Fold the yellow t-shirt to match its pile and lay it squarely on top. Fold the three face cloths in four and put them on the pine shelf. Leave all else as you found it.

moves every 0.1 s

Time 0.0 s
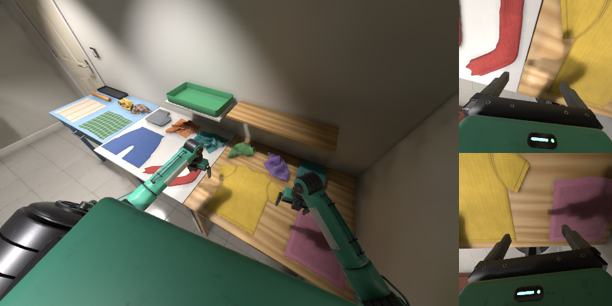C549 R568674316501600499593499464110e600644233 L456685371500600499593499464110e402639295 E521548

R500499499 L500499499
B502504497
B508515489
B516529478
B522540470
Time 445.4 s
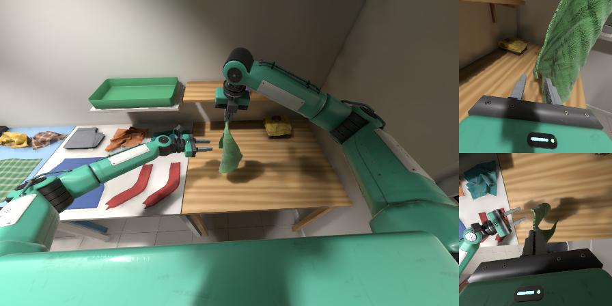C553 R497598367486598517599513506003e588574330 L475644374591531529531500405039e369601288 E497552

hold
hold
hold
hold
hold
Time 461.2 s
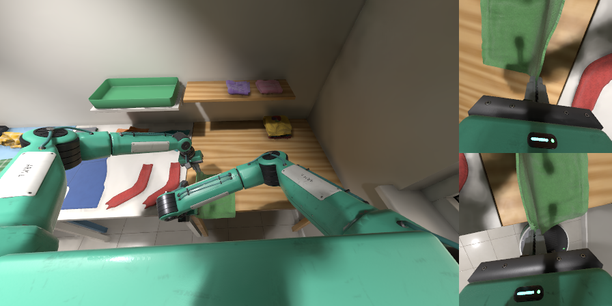C553 R458679304520596521598480502003e536608317 L455679357520597491402520491003e382577311 E497552

R481522498500500499500 L481521500e495513493
R482520498 L483520499
R484518498 L486518499
R489514498 L490514500
R492510498e490501495 L493509500
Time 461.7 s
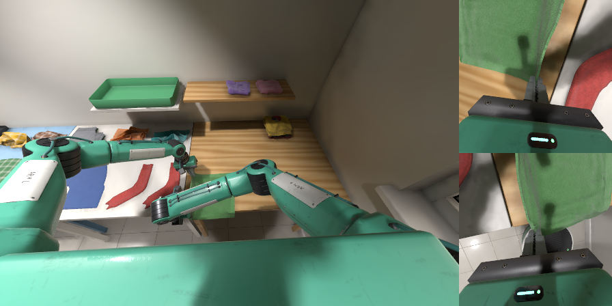C553 R450689304520596522598479503003e527612311 L447689357521597491403520491003e380582308 E497552

R496505498 L497504500
hold
hold
L502498500500500500500
hold
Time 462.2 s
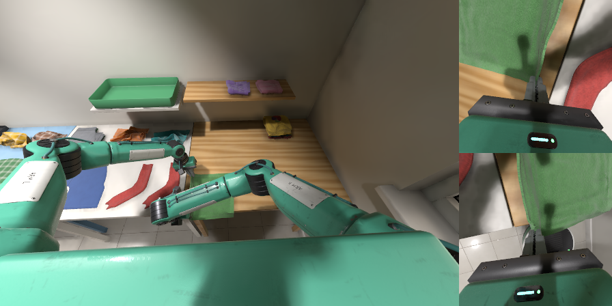C553 R449690304520596522598479503003e525611310 L446690357521597491403520490003e380583308 E497552

hold
R502493498499500501500 L503492500501500501500
R504487498499500503500 L505485500501500503500
R508480499499500505500 L509479500500500505500
R511476499499499506500 L513475500500501506500e510484512
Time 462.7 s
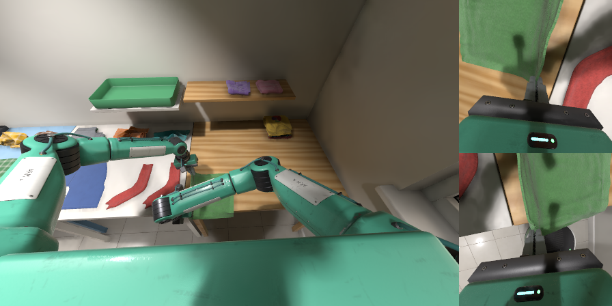C553 R452684304515597522599484503003e530610313 L449684357516598491402515490003e381580309 E497552

R514476500498499506500 L515474500500501507500e512482513
R515478500498500507500 L516476500500501507500e514484513
R516480500498500507500 L517479501500500506500e516486513
R518482500499499508500 L519481500500500506500e518488513
R521484500499499508500 L522482500500501507500
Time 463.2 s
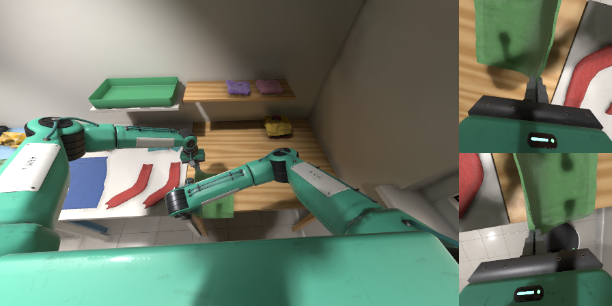C553 R460673304501598520600498505003e545607319 L457673357505599490400504491003e387571315 E497552

R524485500499499509500 L525483501500501507500
R525487500499499509500e542494507 L527485501500500507500
R526489501499499509500e543494505 L527487500500500507500
R526493501498499508500e543496501 L527491500500500506500
R525497501498499509500e544498497 L526496500500500506500
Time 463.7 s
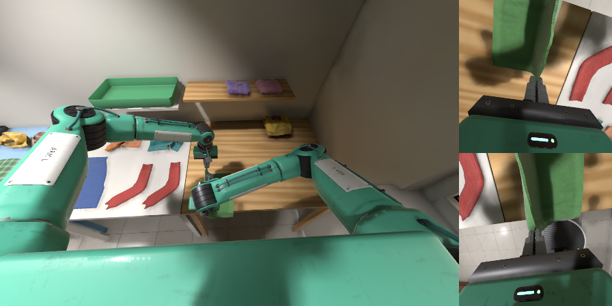C553 R473668305485597518599514506003e566605322 L470668358494599490401493492003e400568322 E497552

R525502500499499509500 L526501500500501506500
R525507500499499508500 L525506500500501505500
R524511500499500508500 L525510501501500505500
R523514500499500509500 L524513501501500505500
R522515500499499509500e540501485 L523515500500500504500
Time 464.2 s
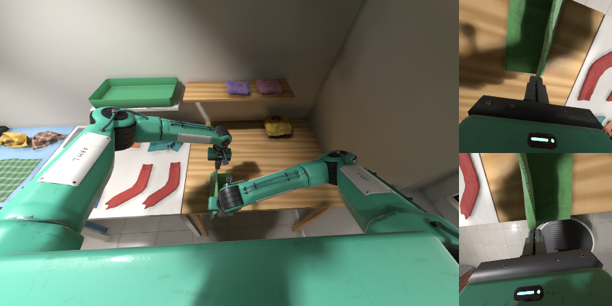C553 R485673306470594516595529507002e588607316 L483673359485598490402484492003e417572326 E497552

R521516500499499508500e537500485 L521516499500500504500
R519516500500499508500e532501484 L518516500501500504500
R516517500500499507500 L516517500501501504500
R515519500499499507500 L515519500500501504500
R514520500499499507500 L515520500500500504500e533516496
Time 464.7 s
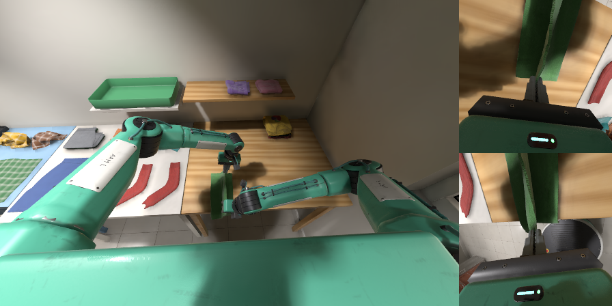C553 R495683306457589514590542508002e605608308 L492683359478597490403477493003e433580326 E497552

R513520500499500507500 L512520500501500504500
R510518500500500506500 L510518499501500503500
R507515499500500504500 L506515499500500502500
R504510499500500503500 L504510499500500502500
R501505499 L501505500
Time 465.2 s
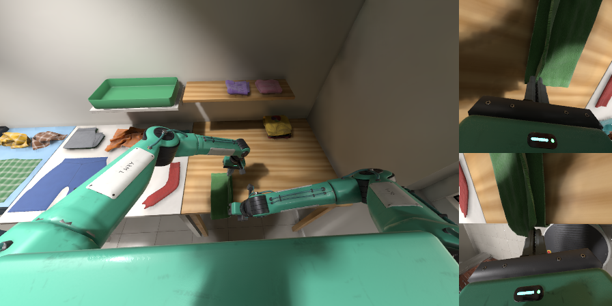C553 R499692307450585514587549508002e612610300 L497691359473596490404472493003e444587324 E497552

L500501499
hold
hold
R499499499500499501500
hold
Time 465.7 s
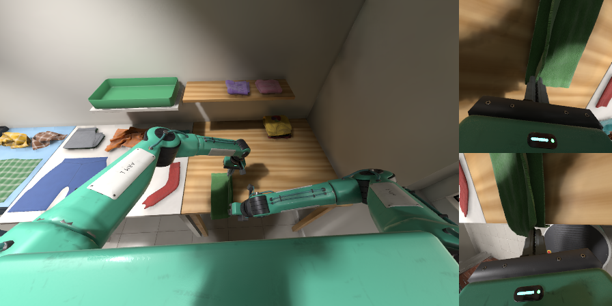C553 R499692307449585514586550509002e612610300 L497691359473596490404472493003e445588323 E497552

L498499499
L497499499
hold
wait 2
R499500499
R499500499500500500510 L499500499500500500510
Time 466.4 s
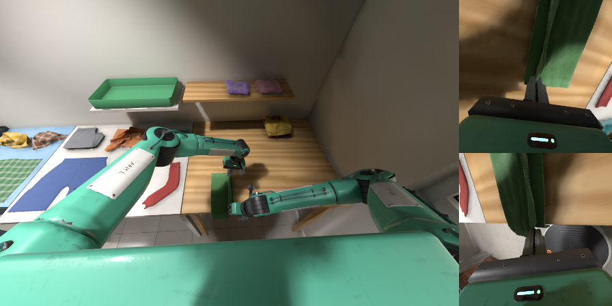C553 R499692307449585514586550509002e612610300 L496692359473596490404472493003e444588323 E497552

R499500499500500500505 L499499499500500500505
R499499499500500500505
R500498499 L500497499500500500508
R500497499500500500509 L500497499500500500515
R501497499 L501497499
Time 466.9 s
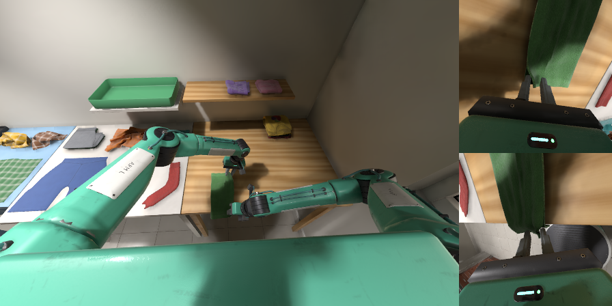C553 R499691307449585514586550509020e612610300 L497691359473596490404472493021e444588323 E497552

R501498499e500495504 L502498499
R504499500 L504498499
R506499500 L506499499
R508500499 L508500499
R509500499 L509500499
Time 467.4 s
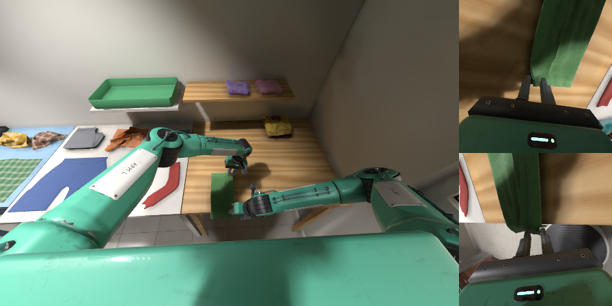C553 R502691307449585514586550509020e615608300 L500691359473596490404472493021e447588323 E497552

R508500499 L508500499
R506500500 L505500499
hold
L500499499
R499500499
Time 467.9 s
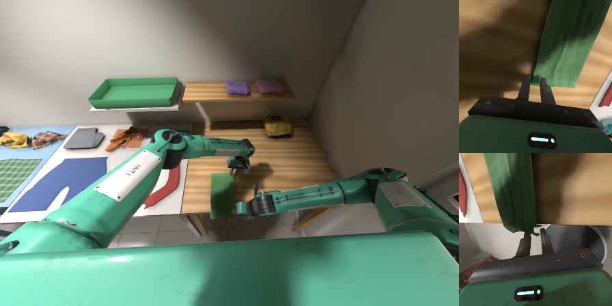C553 R505691307449585514586550509020e617607299 L502691360473596490404472493021e450589322 E497552

hold
hold
hold
R498499499
R497500499
hold
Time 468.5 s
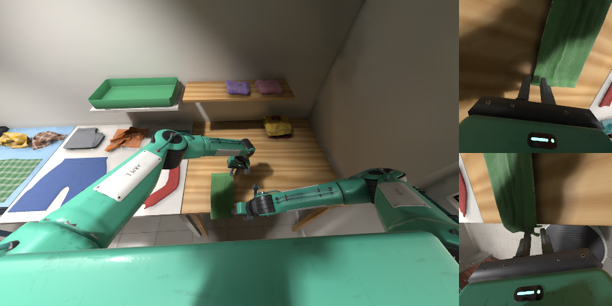C553 R504692307449585514586550509020e616607299 L502691360473596490404472493021e450589322 E497552

hold
hold
R505488498500500500506 L502488499500500500506
R509479497501500499511 L504477499501500500511e499484506
R509478495504498498500 L503470498503497498500
R505483494507496497500 L500469496504493496500
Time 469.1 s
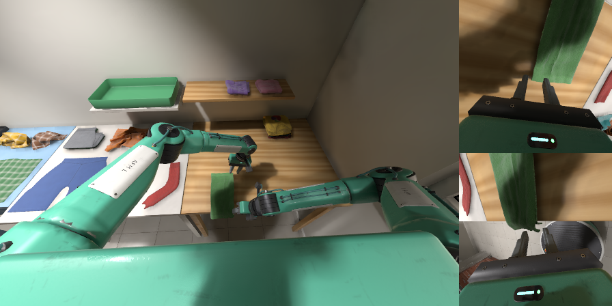C553 R507686306450585514587549510031e620604298 L504685359473596491404473492032e447583324 E497552

R502488494509494495500e499496503 L492471494506489494500
R499491494511493494505e495499505 L487475491507487492505
R499493494512493493500 L482477488508487492500
R500495493512493493500 L479478485508487492500
R500496494512493494500 L478480482507487492500e456479499
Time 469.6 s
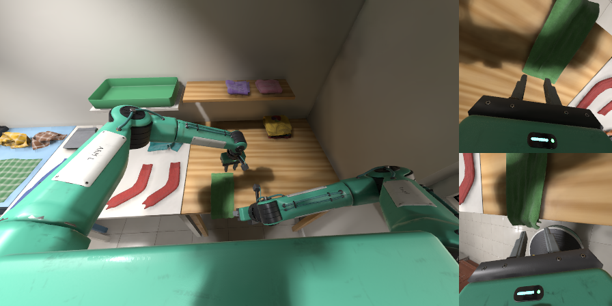C553 R509681304456586525589537528036e619604299 L498672355486599499406487469037e426571328 E497552

R499496493512493494504 L476482481507487492504
R500497494512493493500 L475485480507487493500
R500497494512493493503 L475487479507486493503
R499498494511493494500e491504504 L478490478507486492500
R499498494512493494500e490505505 L480492478508487492500
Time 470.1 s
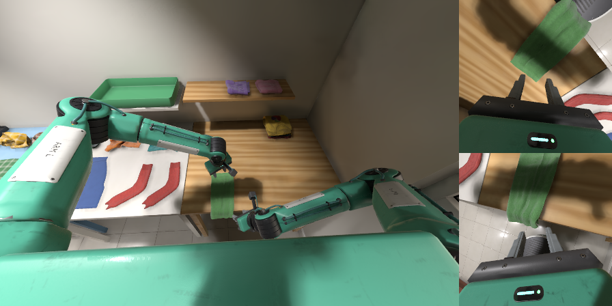C553 R509679301462584538587518546043e615608300 L486663345499599512416506446044e403564324 E497552

R500499494512493493500 L483495479508487493500
R500499493512493492504 L486498479508487493504
R500500494512493492500 L489500478509489492500
R499501494511494491500 L491502476510490492500
R499502494511494491500 L491504474511490492500
